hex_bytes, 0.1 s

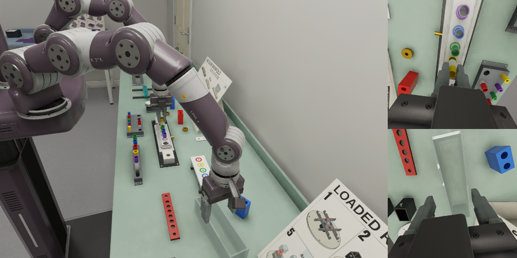R 89 522 420, 0 100 0, 91 0 42, 72. L -128 547 957, 0 100 0, -97 0 -24, 15. Base. Camera 1436, 2 53 85, 100 -4 0

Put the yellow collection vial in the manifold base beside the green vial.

8008008008008008003D1801800832800800800E15800800800
